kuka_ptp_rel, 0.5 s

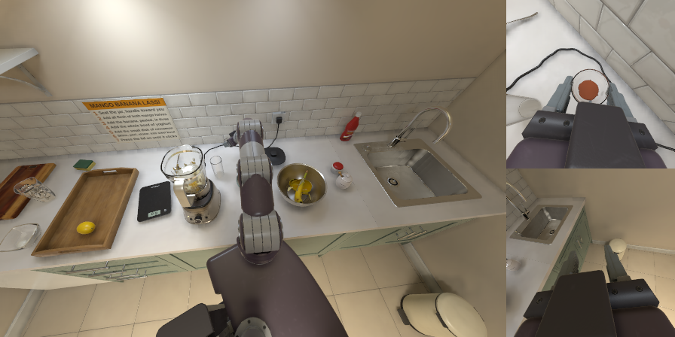R joints 27 -7 34 120 -46 -35 27, 490 -307 1301, 88 0 -47, 0 -100 0, 51. L joints 68 69 7 63 95 -27 -64, 211 822 1057, -21 69 -69, 95 31 2, 65. Torso joints 907. Base. Head 62 52. Camera -23 70 1776, 29 55 -79, 88 -47 0

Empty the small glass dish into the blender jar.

R: PTP_REL {A1 -0.11, A2 -0.06, A3 0.03, A4 0.01, A5 0.14, A6 0.07, A7 -0.08}
L: PTP_REL {A1 -0.17, A2 -20.54, A3 2.51, A4 18.71, A5 4.77, A6 -6.09, A7 2.85}
L: GRIP(60.9)
